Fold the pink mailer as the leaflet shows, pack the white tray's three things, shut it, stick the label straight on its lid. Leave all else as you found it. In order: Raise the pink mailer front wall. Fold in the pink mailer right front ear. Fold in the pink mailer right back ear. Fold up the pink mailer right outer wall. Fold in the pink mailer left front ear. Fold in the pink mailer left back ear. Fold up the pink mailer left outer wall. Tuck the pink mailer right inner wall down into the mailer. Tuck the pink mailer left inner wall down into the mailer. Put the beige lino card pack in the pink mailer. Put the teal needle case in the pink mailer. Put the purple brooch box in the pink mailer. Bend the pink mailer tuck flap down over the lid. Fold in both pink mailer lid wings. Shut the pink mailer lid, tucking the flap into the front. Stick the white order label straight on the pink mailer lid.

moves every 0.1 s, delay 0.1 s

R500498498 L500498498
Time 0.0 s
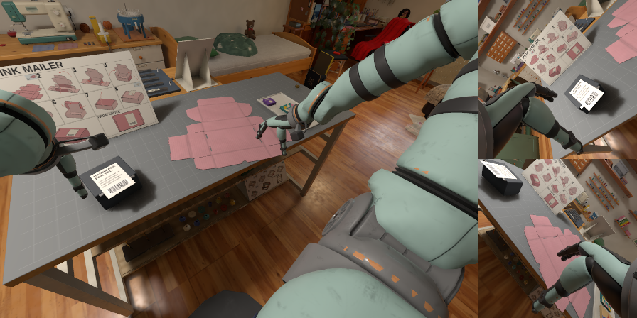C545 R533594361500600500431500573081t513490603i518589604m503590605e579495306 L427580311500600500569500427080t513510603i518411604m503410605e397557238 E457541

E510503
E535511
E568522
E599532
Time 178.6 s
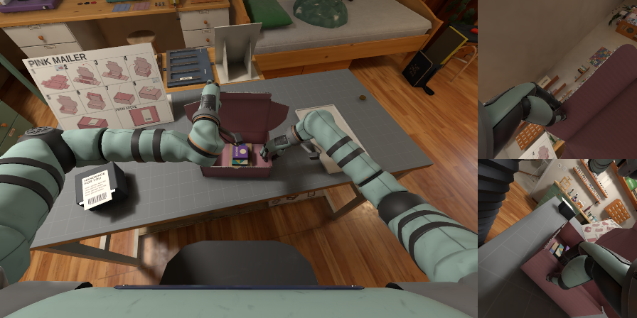C557 R529642343489599500401489500003t514531604i517547605m506547606e591602283 L486591362499551586501586449000t513463604i518454606m503453605e413577303 E500555

L499527497520500501500e510523492
L498528499519500500500e512523492
Rm501488494 L499528501519500500500e515523492
L499526502516500501500e516522493
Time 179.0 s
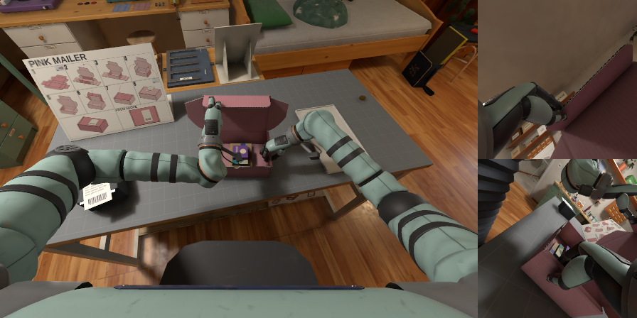C557 R529642343489599500401489500003t513531604i517547605m502547606e591602283 L486600362499526597501597474000t513464605i518455606m503454604e416585300 E500555

L499516501509500500500e510513495
L499507500502500500500t503468481
hold
hold
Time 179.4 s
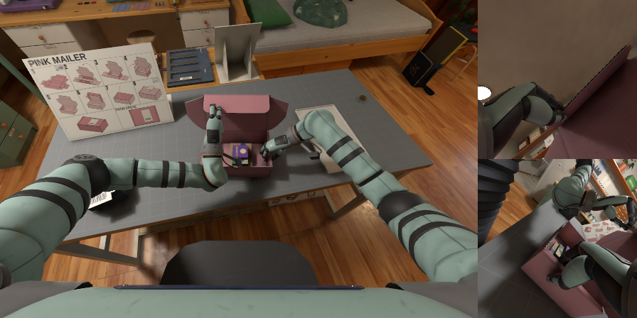C557 R529642343489599500401489500003t513531604i517547605m502547606e591602283 L486604362499512599500599488000t513465605i518455606m503453604e421590298 E500555

L499499500500500500500
hold
hold
hold
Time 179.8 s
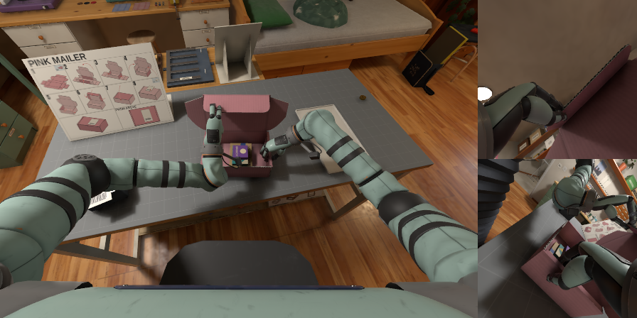C557 R529642343489599500401489500003t513531604i517547605m502547606e591602283 L486603362500511599500599489000t513465605i518455606m503454604e421590298 E500555

L500499499500500500500
hold
hold
hold
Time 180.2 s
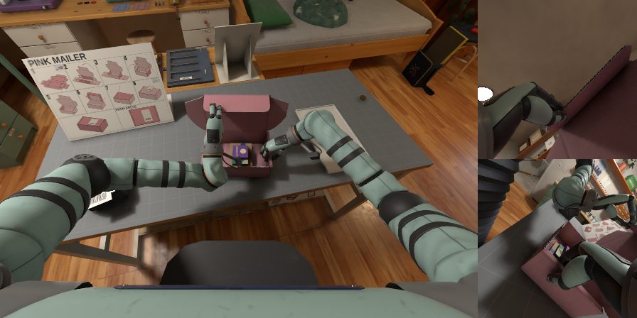C557 R529642343489599500401489500004t513531604i517547605m503547606e591602283 L486603362500510600500600490000t513465605i519455606m503454604e421590298 E500555

Rt505529485 Lt503470483i497524487m501509495
Rt502515494i500491496m501494497 Lt501484494i499512495m501505498
Rt500499500i500501500m500500501 Lt500501500i500499500m501500500
Rm500501500 Lm500499500
Rt500499500i500501500m500502500 Lt500501500i499499500m499498500
Rt500499500i500502500m500502499 Lt500501500i499499500m499498500
Rt500497500i500503500m500503500 Lt500503500i500498500m500497500
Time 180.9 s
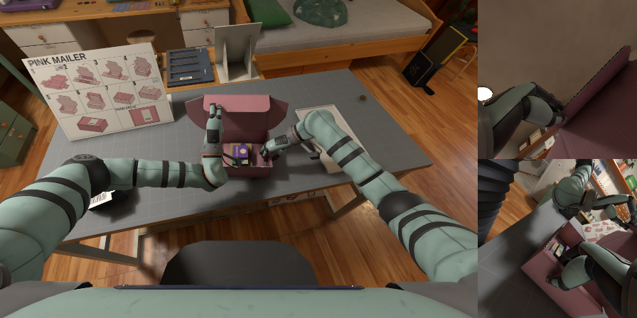C557 R529642343489599500401489500009t513529604i517550605m503550606e591602282 L486603362500510599500599490003t513467605i518452607m503451605e421590298 E500555

Rt500491500i500510500m500509499 Lt500509500i500490499m500490500
Rt500489500i500511500m500511499 L499499500t500514500i500484498m500484500
Rt500492500i500507500m501508499 Lt500512499i499486496m501483499
Li499491496m502487499
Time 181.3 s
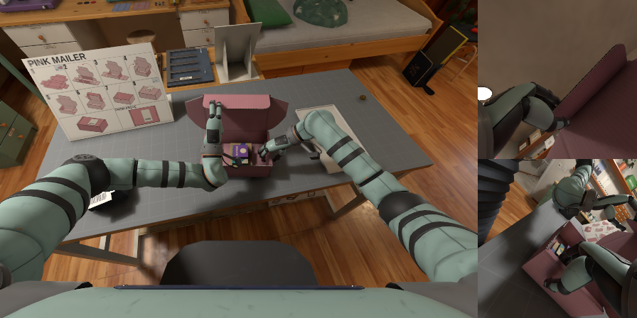C557 R529642343489599500401489500027t513520604i517559605m503559605e591602282 L486603362500511599500599489026t513477605i518439606m503438605e421590298 E500555

Rt500499500 Lm502492500
Li499501499m500502501
Li500504501m499508501
Li500506502m499510501
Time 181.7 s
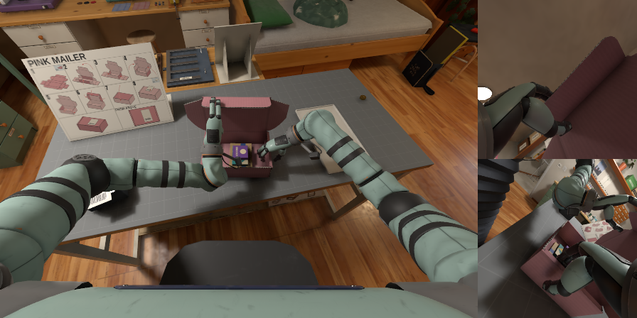C557 R529642343489599500401489500030t512518604i517560605m504561605e591602282 L486603362500511599500599489037t513482604i517432603m504432605e421590298 E500555

Li500507501m500508500
Li500506501m500507499
Li500505501m500506499
Li500505501m500505499
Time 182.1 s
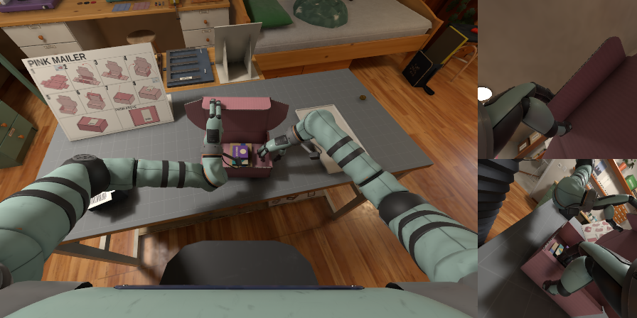C557 R529642343489599500401489500030t512518604i517560605m504561605e591602282 L486603362500511599500599489032t513482604i517437604m503438605e421590298 E500555

Lm500505499
Li501504500
R500489499 L496499490497500500500i501503500
R500475499 L492499477496500500500
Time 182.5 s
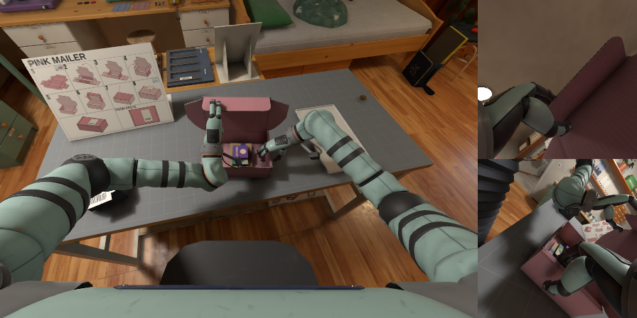C557 R529642343489599500401489500030t512518604i517560605m504561605e591602282 L486603361500511599500599489029t513482604i518440605m503440605e421590298 E500555

R503466499498504501500 L484496469495501498500
R508462498495511504500 L477492467490504495500i500501500m500501500e465492488
R514464498492518507500 L472491472484507493500e458481488
R521471498490523508500 L468493479479508491500i500499500e454473485
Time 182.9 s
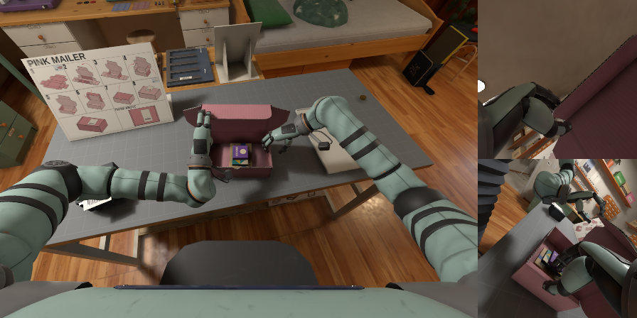C557 R532627343485599496402486512030t512518604i517560605m504561605e597598283 L479601348505525597504597475028t513482604i518442606m503441605e410589293 E500555

R526477499489526509500 L466495487476509489500i499498499m500499500e453463484
R527482502488527510500 L467496495475510489500m500498500e457454485
R524484507488527510500 L469497503475510489500i500499500m500498500e462447485
R520484512488527510500 L469498509475509489500e469444483
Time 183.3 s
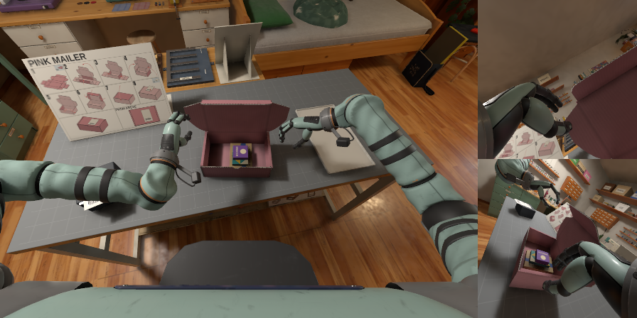C557 R542617343469594489417479552030t512518604i517560605m504561605e608596276 L465601344525556579512579440029t513482604i517440605m503441605e389573287 E500555

R515484516488527510500 L471498512475509489500m500499500e476444482
R510485519489527509500 L476498514475510489500e484450484
R507485522489527509500 L482498519475510489500
R505485524489527509500 L487498527475510489500
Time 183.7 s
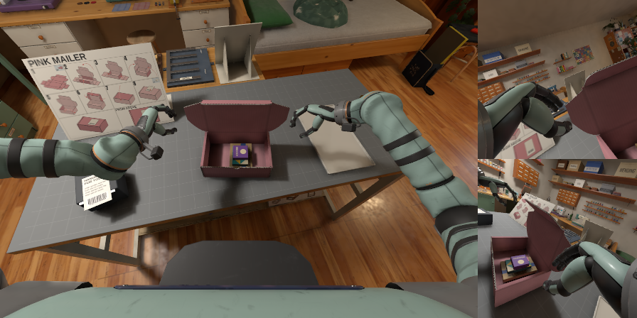C557 R548610353448585489454483587030t512518604i517560605m504561605e612594273 L453602351548576544512544411030t513482604i518440605m503439605e378546278 E500555

R503485526489526509500 L492498533475510490500
R503485528489525509500e493497513 L496498535476510490500
R503486527491522507500 L499496534480508491500
R502487523494517505500 L499495530485506493500
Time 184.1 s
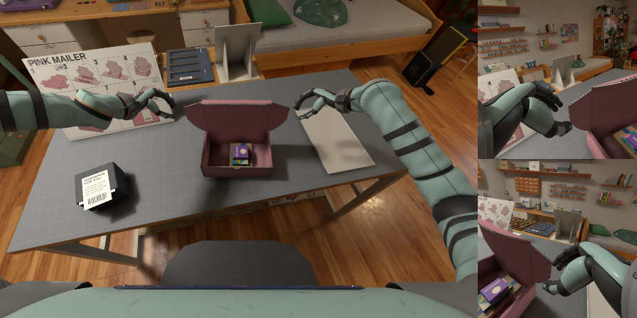C557 R549604364436577497488494599030t512518604i517560605m504561605e611592277 L451602363563577512503513401030t513482604i518440605m503439605e382537284 E500555

R501490514497510503500 L499495519491503497500
R500495504 L500497506
R499498498500501500500 L500498498500500500500
R499498498
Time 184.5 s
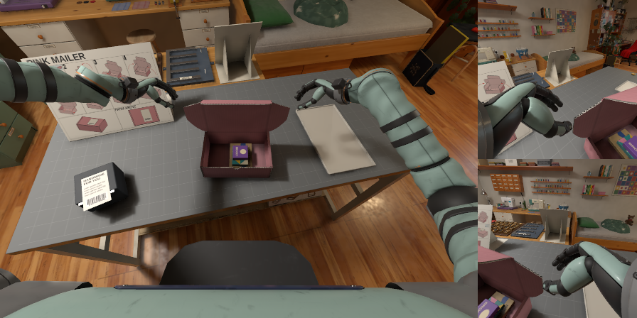C557 R549601369433574501500499600030t512518604i517560605m504561605e609590280 L451601370567574501499501400030t513482604i518440605m503439605e391529292 E500555

Rt500501500 L500499498
R496502499t500502500 L505502499t500497500i500502500m500501500
R491507499t501510498i500494499m500497500 L511507499t501486497i499509498m500504499
R487510499t500501500i500498500m500498500 L516509498t500496500i500503500m500501500
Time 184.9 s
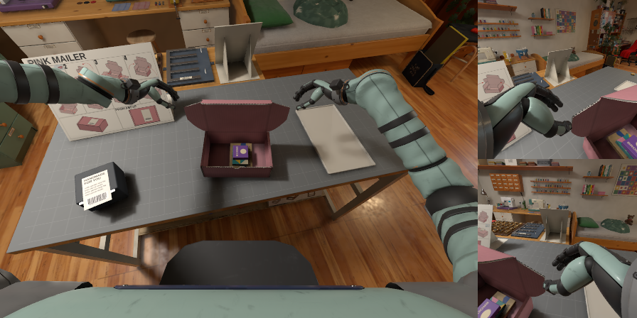C557 R547603369433574501501499600026t513521604i517559605m504560605e608591281 L453603370567574501499502400023t513478604i518443605m503441605e392531293 E500555

R484511499501500500500t501507499i500496500m500498500 L517511498t501487497i500509498m500505499
R483510499t500497501i500502501 L516510498t499506502i500496501m500500501
R484509499 L515510499501500500500
R490506499 L511507499i500494501
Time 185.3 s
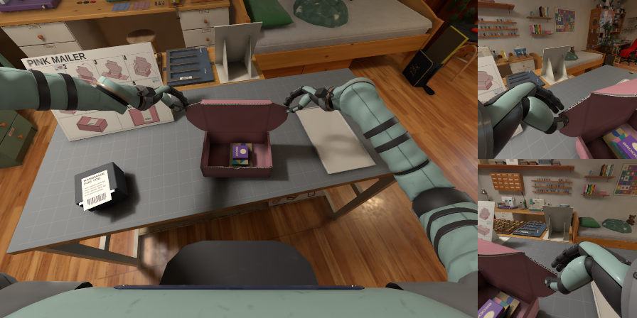C557 R541607369433574502501498600022t513523604i517558605m504559605e604594281 L460607370567574501499502400017t513474604i518445605m503443605e393535296 E500555

R496502499 Lt500504500m500499500
hold
hold
Rt500499500
hold
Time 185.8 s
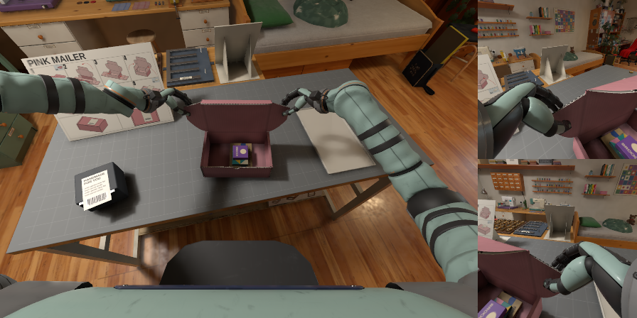C557 R539609370433574502501498600026t513521605i517559606m504559605e602595282 L462609370567574501499502400026t512480604i518441605m503441605e394538297 E500555

Rt500504500i500495500m500498501 Lt500497500i500503500m500504500
Rt500505500i500493500m500496501 Lt500495500i500505500m500505500
Rt500505500i500493500m500495500 Lm500505500
Rt500505500i500493500m500494500 Lt500496500i500505500m500505500
Rt500504500i500493500m500494500 Lt500497500i500505500m500505500
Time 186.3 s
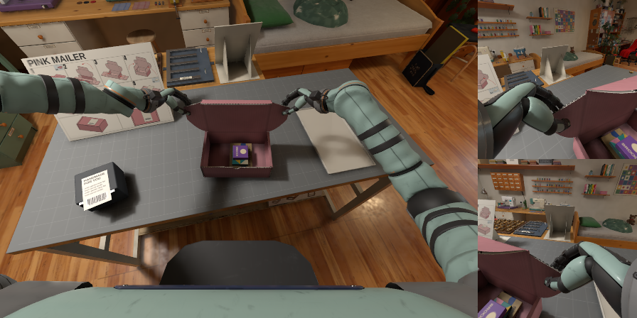C557 R539609370433574502501498600015t513525605i517552606m504554605e602595282 L462609370567574501499502400017t513476604i518446605m503446605e394538297 E500555

Rt500505500i500493500m500495500 Lt500496500i500505500m500505500
Rt500505500i500493499m500494500 Lt500496500i500505500m500505500
Rt500505500m500494500 Lt500496500i500505500m500505500
Rt500505500m500494500 Lt500496500i500505500m500506500
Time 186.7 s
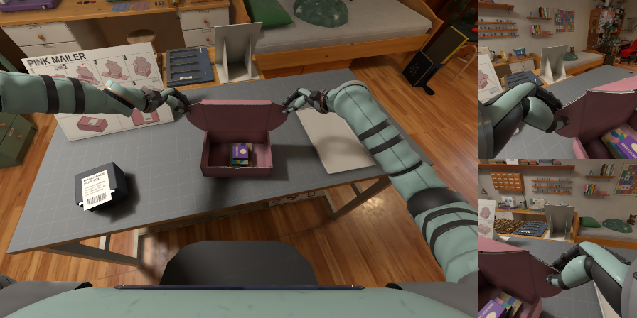C557 R539609370433574502501498600004t513530605i517545606m504548606e602595282 L462609370567574501499502400008t513472604i518451605m503452606e394538297 E500555

Rt500506498i500495498m500498499 Lt500496500i500506500
Rt501515493i499488495m500497497 Lt500496500m500502499
Rt503524488i498483492m500494495 Lt500495498i500504498m500503498
Rt503525487i498482491m500493495 Lt501485494i499510495m500506497
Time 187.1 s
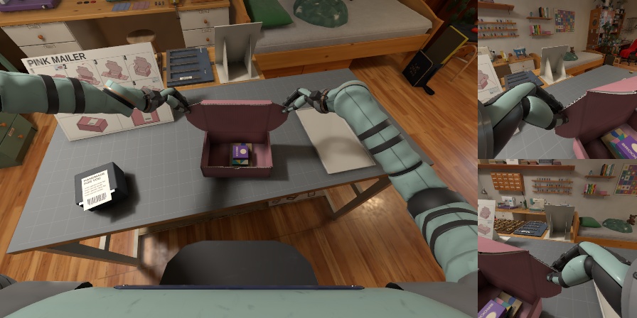C557 R539609370433574502501498600000t513532604i518543605m504544605e602595282 L461609370567574501499502400000t513469605i518456606m503456606e394538297 E500555

Ri498481491m501493496 Lt503476488i498515492m501509495
Rt503524488 Lt503475487i498516491m501509495
Lt503475488i498516492m501509495
Ri498481490
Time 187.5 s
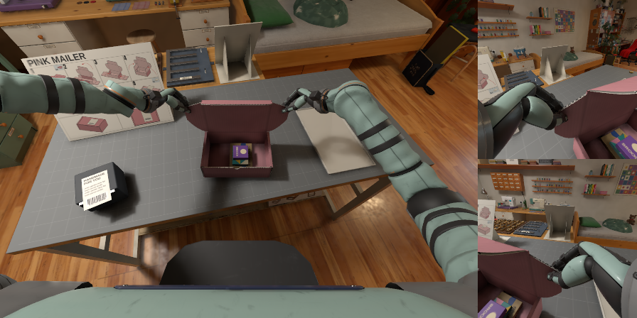C557 R539609369433574502501498600000t513533604i518543606m504544604e602595281 L462609370567574501499502400000t513467604i519457605m504457605e394538297 E500555

hold
hold
R500499496500506500500 L500499497500493500500
R500499494500513500500 L500499494500487500500
R499498492500517500500 L501498492500483499500e494506495
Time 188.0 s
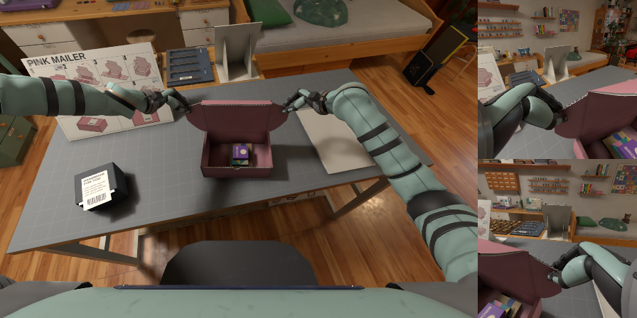C557 R539609369433574506507498600000t513533604i517542605m505544604e602596280 L462609369567574506507502400000t513467604i517458605m505457605e393538296 E500555

R498499490500520500500 L502499491500480499500e496512497
R497499489500521500500 L503499489500478499500e495522496
R495500487500521501500 L505500486500478500500m499511494e495527496
R492500486500522501500 L508500485500479500500e501530500
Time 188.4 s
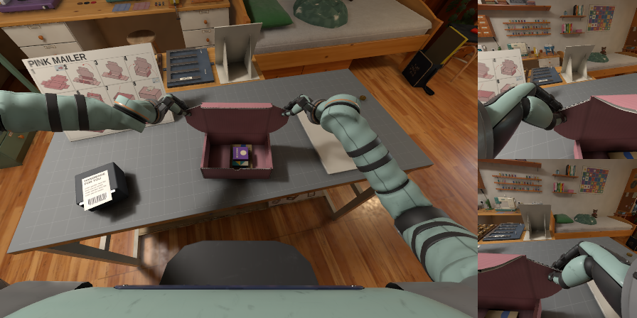C557 R539609365439574529541498591000t511534604i517542605m505546605e596606274 L462609365561574529541502409000t511466604i517458605m504455606e390547293 E500555

R489500485500522501500 L511500485500479499500e508535504
R484500485500521500500t507523489m499490495 L516501485500479499500t508477488m502513493e514539507
R480500486500521500500t505523489i498482491 L521501486501479499500t506477488m502512494e522556506
R478501488501521501500 L524501488501479499500e533582497
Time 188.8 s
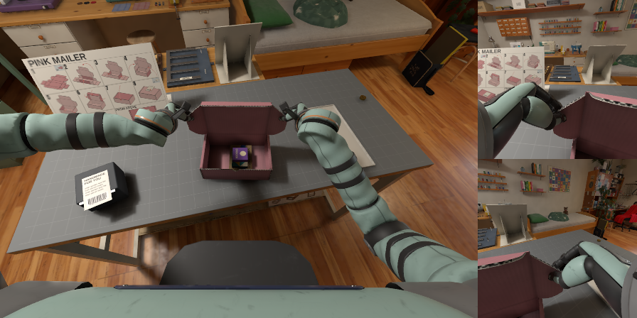C557 R535609361450574546566498575000t512534603i517544606m503545604e585613271 L465609361550574545565502424000t512466604i517456605m502457605e392558294 E500555

R478503490501521501500i498480490m501494497e461508499 L522502489502479498500i499519490m503507497e547596485
R477504491502520501500m501496498e464504501 L521504491503479498500e560589478
R478505492503518500500t500525487m501498499e464503497 L520506492503481499500t500476488m502504498e563569476
R484508490504510500500 L516508489504489499500e542543478
